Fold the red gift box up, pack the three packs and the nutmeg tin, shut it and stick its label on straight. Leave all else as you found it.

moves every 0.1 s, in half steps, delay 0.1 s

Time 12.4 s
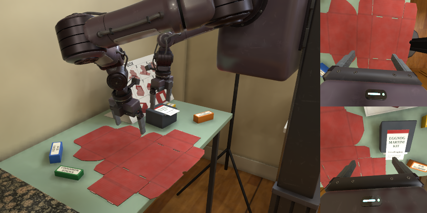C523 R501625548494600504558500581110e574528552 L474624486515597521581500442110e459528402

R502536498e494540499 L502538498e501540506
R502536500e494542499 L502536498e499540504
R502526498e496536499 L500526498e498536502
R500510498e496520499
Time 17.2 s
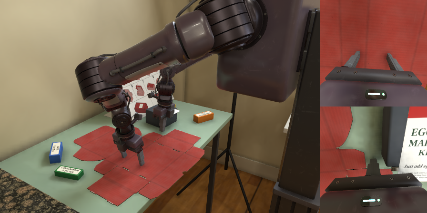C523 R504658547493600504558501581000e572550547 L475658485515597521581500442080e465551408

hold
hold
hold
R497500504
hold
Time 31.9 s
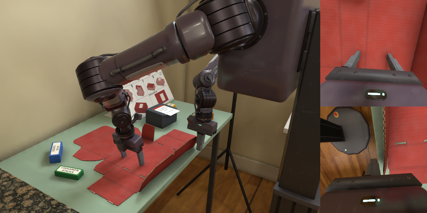C523 R542656503494599492419500559000e588543554 L475658486515597521581500442080e465551408

R473500535
R463500546500498500500
R449500541
R437500529e458496494
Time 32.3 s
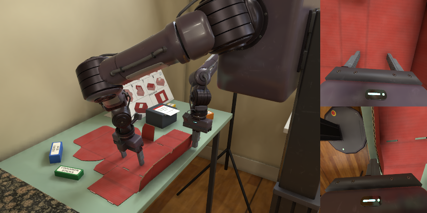C523 R537656510494599492418500558000e587541555 L475658486515597521581500442080e465551408

R433500511
R431500497
R435498479
R440498464
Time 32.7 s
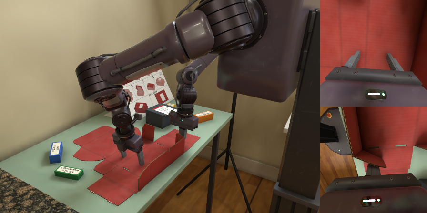C523 R523656513494599491418500557000e577542552 L475658486515597521581500442080e465551408

R455500449
R471500439
R489500441e467510479
R500500447
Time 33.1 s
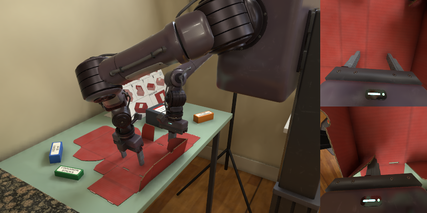C523 R513656503494599492418500558000e566546547 L475658486515597521581500442080e465551408

R506500458
R508500471
R505500487
R502500498
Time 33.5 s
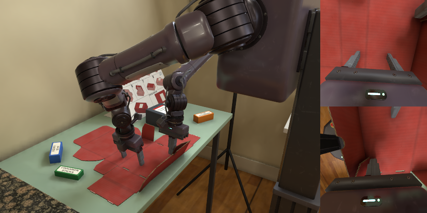C523 R513656494494599492418500558000e563547544 L475658486515597521581500442080e465551408

R498500510
R496498522
R494498540
R496498554
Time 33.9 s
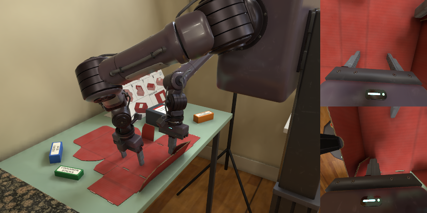C523 R513655496494599492418500558000e563547545 L475658486515597521581500442080e465551408

R497498560498500500500
R495498558 L505520497
R476496548 L503510496
R458492529498500502540 L503498493498502500460
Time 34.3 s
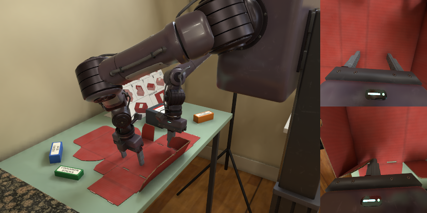C523 R512655508494599491418501558000e568544548 L475658486515597521581500442080e465551408

R457490490497500504540 L502478478498502502460
R469492451498500502540e465504479 L500458455497500504460
R486500434500500502540e468508477 L500458427497500504500
R500510439500500502540 L499470402495500503460
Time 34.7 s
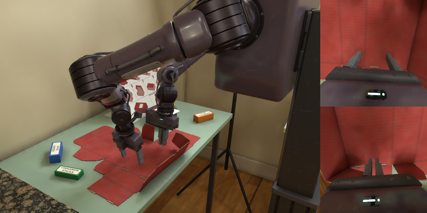C523 R503654508493599488418501558016e563544546 L475654481514597519581500442068e463549403

R505522462500500502536 L500480394495500503460e489470420
R500528488 L502484396495500503460
R502528500 L506488397495500503500
R502520500 L512494396493500503500
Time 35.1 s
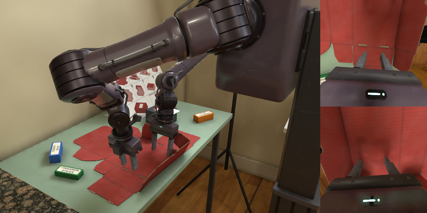C523 R503658499492599489418500558066e560547542 L474648459511598516581501442040e460542384

R502518502 L520500396493500503500
L530506406493500503500
L554516441493500503500
L578524476493500503500
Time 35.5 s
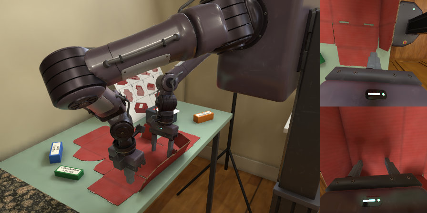C523 R503658499492599489418500558066e559548542 L479648436508599512581500442000e463538366

L577526511495500503500e495530536
L561526530
L539520542
L518514534
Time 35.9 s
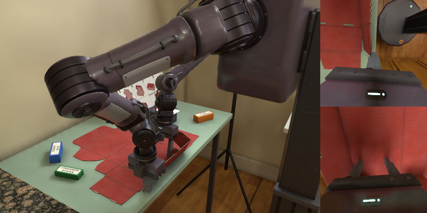C523 R502658499492599489418500557066e559548542 L494653435506600508581500442000e464544371

L506510532502500500500
R499502504500500500500 L501500496498500500500
hold
R502500502
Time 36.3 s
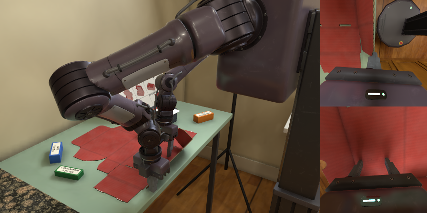C523 R503658500493599490418500557066e559548542 L496655437506600508582500442000e464546374

L502498498
hold
hold
R507508497498500502500 L501502504
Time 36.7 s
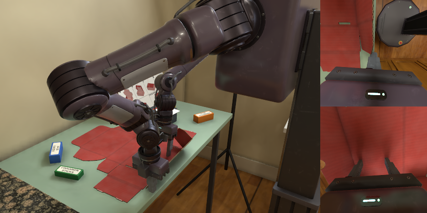C523 R502658500493599490418500558066e559548542 L496654437506600507581499442000e464545373

R509516496 L502506513502500502500
R509518494 L502506513
hold
hold
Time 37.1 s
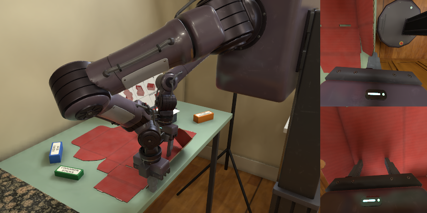C523 R502658500492599489418500558066e560548542 L496655438505600508581500442000e464546374

hold
hold
hold
L507500497502494498500
L516500491502488498500
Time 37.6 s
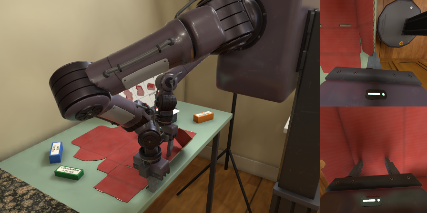C523 R502658500492599489418500558066e560548542 L496655438505600508581500442000e464546374

L534500492500488500500
L545500500500492500500
L528502522500496500500
L500500541
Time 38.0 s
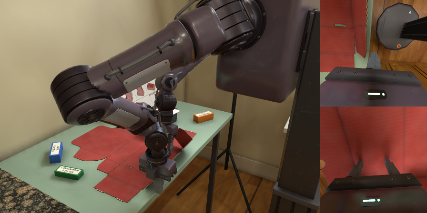C523 R502658500492599489418500558066e560548542 L502656437506599509586500448000e465548373

L470500541
L451498533e489490524
L441498529
L443500534
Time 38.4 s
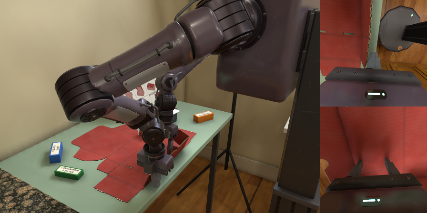C523 R502658500492599489418500558066e560548542 L497656445505599509586500449000e464549380

L451500542
L462498550
L472498560
L484498564
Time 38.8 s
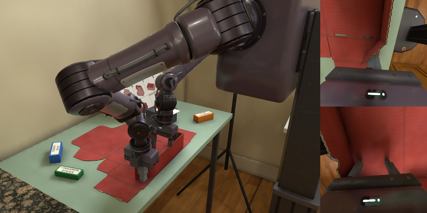C523 R502658500492599489418500558066e560548542 L486656454506599509586500449000e462549386

L502498564
L517498560e506508562
L533500553
L544498545
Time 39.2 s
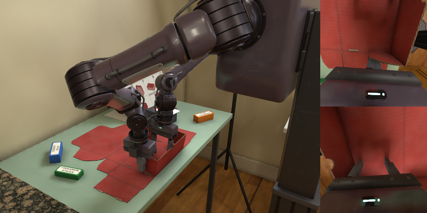C523 R502658500492599489418500558066e560548542 L485656466506599509586500449000e463551398

L549500530
L546500517
L537500507
L526498505
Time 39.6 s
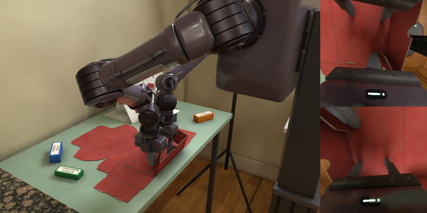C523 R502658500492599489418500558066e560548542 L495656475505599509586500449000e466554406

L512498500
L502498498
L491498496
L479498494
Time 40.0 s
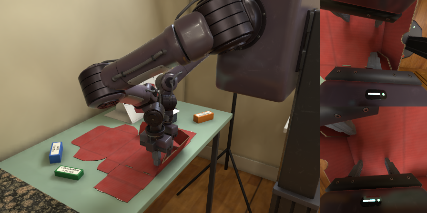C523 R502658500492599489418500558066e560548542 L499656476505599509586500449000e467555407

L460498486
L448498476500498500500
L450498466500492500500
L459500458500484500500e488486459
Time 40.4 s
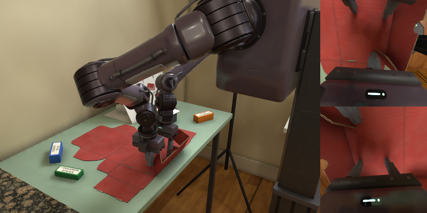C523 R502658500492599489418500558066e560548542 L491655473505599509586500450000e465553403

L472498456498474500500
L479496459498468500500
L480494466500464500500
L477496471500464500500
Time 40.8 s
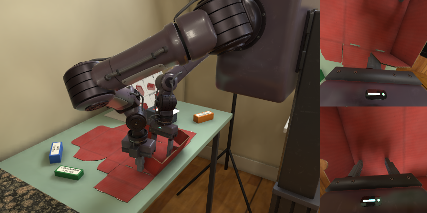C523 R502658500492599489418500558066e560548542 L483655464504599509594500466000e463551394

L470496484500464500500
L466496496498464500500
L461498503498462500500
L460498507498462500500
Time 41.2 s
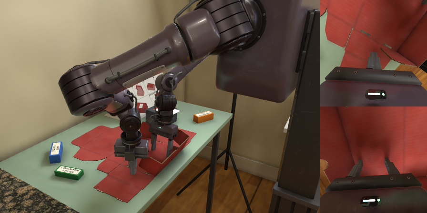C523 R502658500492599489418500558066e560548542 L478654460501599510599500490000e463551388

L458498506500464500500
L458498506500464500500
L458498504498464500500e500498512
L458498504498464500500e499498514
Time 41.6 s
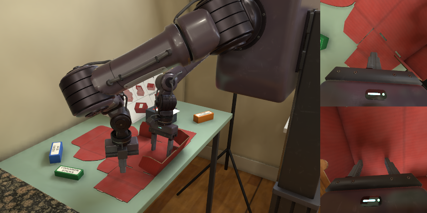C523 R502658500492599489418500558066e560548542 L467654462499600509597499522000e464551388

L458498504500464500500e500500512
L460500505500464500500
L458498506500464500500
L458498504498464500500
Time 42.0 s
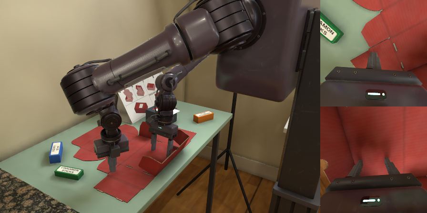C523 R502658500492599489418500558066e560548542 L458654463497600508587499549000e463551390

L458498504498462500500
L462500505500464500500
L470506506500464500500
L478514506498464502500
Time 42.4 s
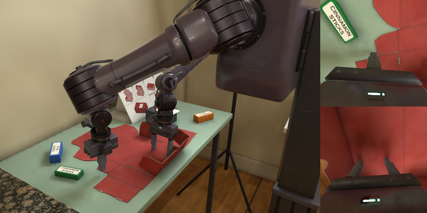C523 R502658500492599489418500558066e560548542 L448654464496600506570499571000e464552393

L489518504498470502500
L497518504500478500500
L502510502500488500500
hold
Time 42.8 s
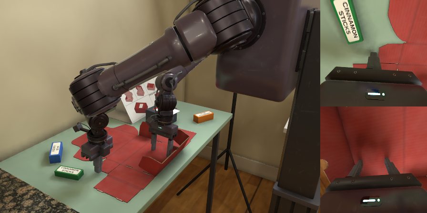C523 R502658500492599489418500558066e560548542 L445657465495600504552500585000e466555397

hold
L504508501
L506514503
L505510505
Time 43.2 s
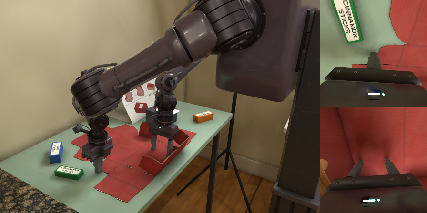C523 R502658500492599489418500558066e560548542 L445659465494600503551500586000e466556398

L505504507
L508504510
L510504514502500500500
L510502512
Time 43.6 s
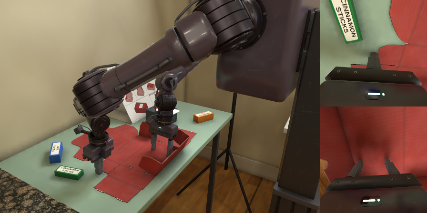C523 R502658500492599489418500558066e560548542 L446659466494600503551501586000e467556399

L508500510
L505498507
L505494507
L505488507
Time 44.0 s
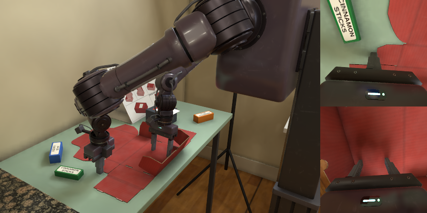C523 R502658500492599489418500558066e560548542 L446659466494600503551501586000e467557399

L507484507
L506482509
L506480509
L508480510
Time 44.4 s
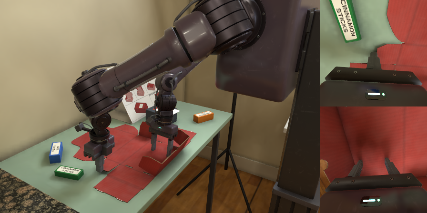C523 R502658500492599489418500558066e560548542 L446657467493600503551501586000e466556399

L508480512e493490505
L510478514
L510476514
L511476516
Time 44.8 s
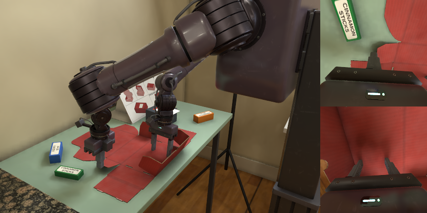C523 R502658500492599489418500558066e560548542 L447653467493600503550501586000e465554399

L513478519
L514478521
L516480521
L516482523
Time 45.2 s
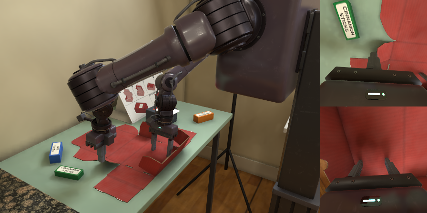C523 R502658500492599489418500558066e560548542 L448648470493600503551501586000e464553399

L516486523
L516488523
L517492526
L519502530
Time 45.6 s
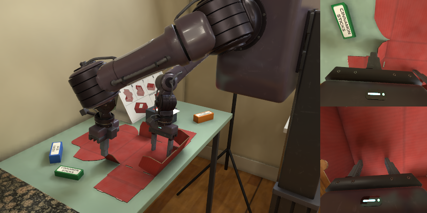C523 R502658500492599489418500558066e560548542 L451644474494600503551500586000e464552402

L520508534
L527512540504500499500
L528512544507500497500
L528518544511500494500
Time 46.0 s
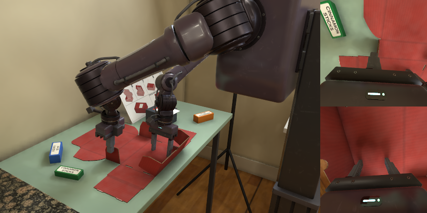C523 R502658500492599489418500558066e560548542 L455646482494600505551499586000e466554408

L526526544516500491500
R509518494 L522534535518502489500
L515536525518502491500
L510530514513500494500
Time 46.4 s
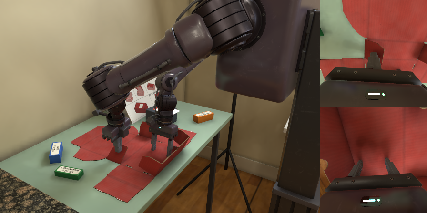C523 R502658500492599489418500558066e560548542 L461651491501599515551487585000e469558411

L505520507509500496500e506504503
hold
L500500498500500500500
L499492496497506504500
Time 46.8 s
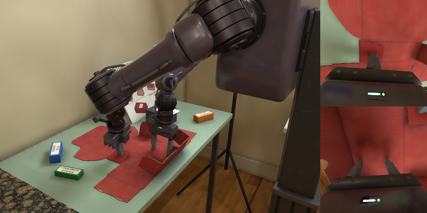C523 R502658500492599489418500558066e560548542 L462656493504597522550479584000e470559410

L498482491493514507500
L493470484490524510500
L490466480488530512500
L485468473486530511500
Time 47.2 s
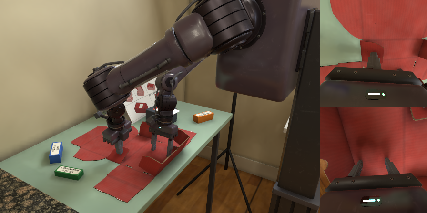C523 R502658500492599489418500558066e560548542 L461652491502599517560485579000e469557410

L484474468486530511500
L481480464486532510500
R509516494 L479488461488534508540
R508508491 L477494459493534507540
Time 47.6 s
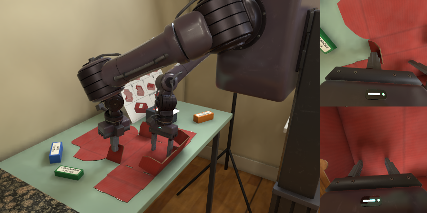C523 R502658500492599489418500558066e560548542 L457647485496600507578499563000e466552411

R506498489498500502518 L478498457495534505540
R492482476493496505500 L483498462498534502540
R476470467488492508500 L489498471500536500540
R470480464486490510500 L497500485502536498540e491484492
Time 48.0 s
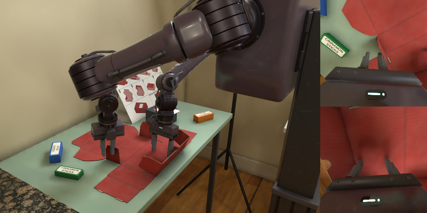C523 R502657498491599487418500557068e560548542 L452646476494600504591504540030e463549405

R473502468488490508500 L503502494503536496540
R485520481493492505500 L504500499503536496540
R495528493 L506500499503534496537
R502528498 L508502500503534496500
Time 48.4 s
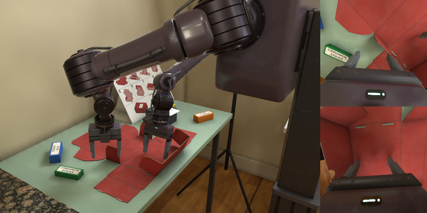C523 R496657491487597478414500551084e559549541 L452646474498600507599501513088e461546402

R504524501 L508502500502536498500
L504502501503536496500
R504524501 L502504500503536496500
L504504503505536497500
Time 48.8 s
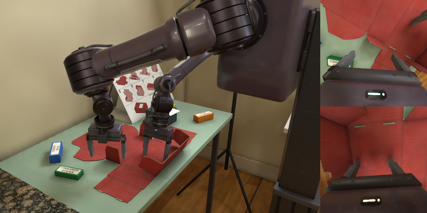C523 R496658491487596477414500550084e558550540 L453647474502600509599499486110e461545402

L506502503505536497500
L507502503503534496500
L511504508503532496500
L515506519502522498500
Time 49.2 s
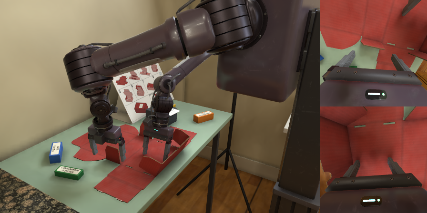C523 R496658491487597478414500550084e558550540 L454647475508599511591498459110e461544403

L517506528500512498500
L515504525
L511504518
L506502509
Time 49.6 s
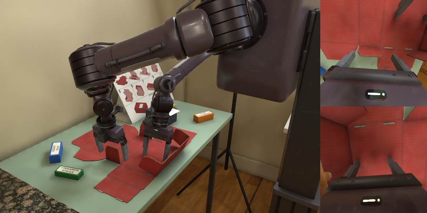C523 R496658491487597477414500550084e558550540 L458648480510599511586496449110e462545408

hold
L500500500
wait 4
L498502498
hold
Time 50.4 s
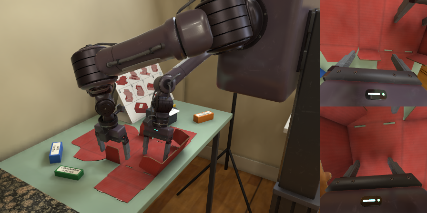C523 R496658491487597478414500550084e558550540 L459649481510599511586497449110e463545410

hold
L498500500
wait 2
L511496494
L523492488498500500500e496492491
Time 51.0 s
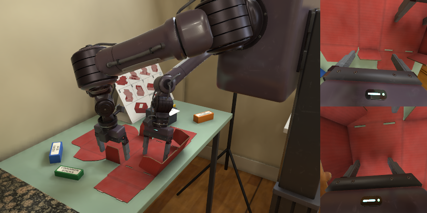C523 R496658491487597478414500550084e558550540 L458649481510599510586497449110e463545410

L523488488496500497500
L518486489497500493500
L521484488496500491500
L525484485494500491500
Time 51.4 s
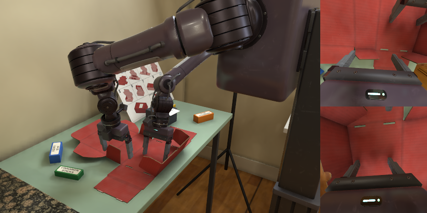C523 R496658491487597477414500550084e558550540 L462646479511599510586495450110e461543407

L528484483494502489500
L530486481494502489500
L534488480494502491500
L537492479
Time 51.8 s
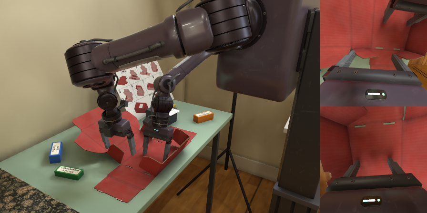C523 R496658491487597477414500550084e558550540 L465642477516599507586490450110e460542406

L539496477
L539502475
L540506473
L540508473
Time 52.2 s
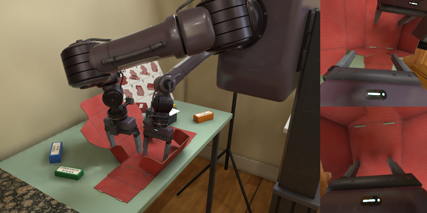C523 R496658491487597477414500550084e558550540 L471638474516598507586490450110e460541402

L540510473
L542512473495500493500
L540514473
L537516477
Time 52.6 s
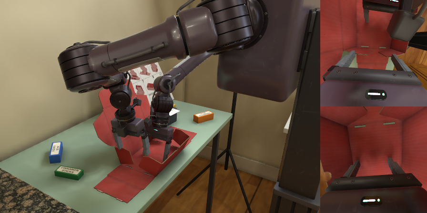C523 R496658491487597477414500550084e558550540 L479638470516598507586490450110e460542397

L530516479
L526514483496500497500e502504502
L519514487491498504500
L521518488488498508500
